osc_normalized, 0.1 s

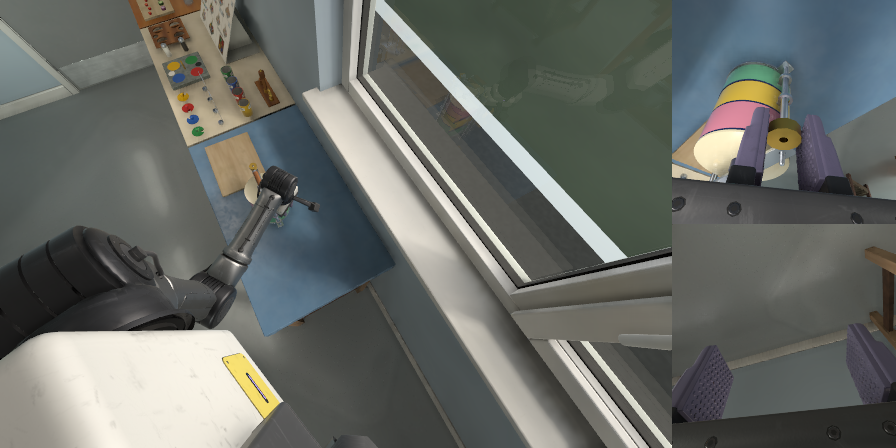R -288 -111 166, 0 0 -100, 42 91 0, 94. L 329 420 212, -4 13 -99, -95 -30 0, 26. Base. Head 46 69. Camera 198 40 1002, 25 26 -93, 72 -69 0

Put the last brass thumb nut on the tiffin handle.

[0.000, 0.000, 0.000, 0.000, 0.000, 0.000, -1.00, -0.037, 0.081, 0.044, 0.005, -0.006, 0.088, 1.00, 0.000, 0.000, 0.000, 0.000, 0.000]
